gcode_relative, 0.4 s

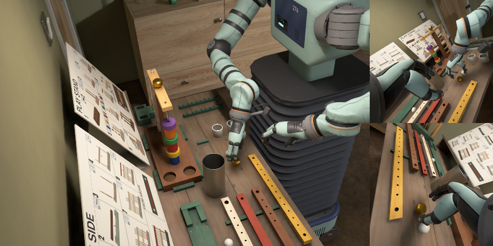R 352 195 56, -1 0 -100, 71 70 0, 50, tips 12 8 105, 18 70 105, 3 70 105. L 293 330 202, 9 -34 -93, -87 43 -24, 41, tips 13 -13 104, 18 -66 105, 3 -66 105. Base. Camera 691 941 882, -18 -75 -64, -95 30 -9

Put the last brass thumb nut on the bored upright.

T1 G91 G1 X0.7 Y-0.1 Z-21.1 A0.0 B0.0 C0.0 S37.3
T1 M100 (thumb) 0.0 6.9 0.0
T1 M100 (index) 0.0 -7.1 0.0
T1 M100 (middle) 0.0 -6.6 0.0
T2 G91 G1 X0.0 Y0.0 Z0.0 A0.0 B0.0 C0.0 S46.5
T2 M100 (thumb) 0.1 3.1 0.0
T2 M100 (index) 0.0 -3.0 0.0
T2 M100 (middle) 0.2 -3.8 0.3
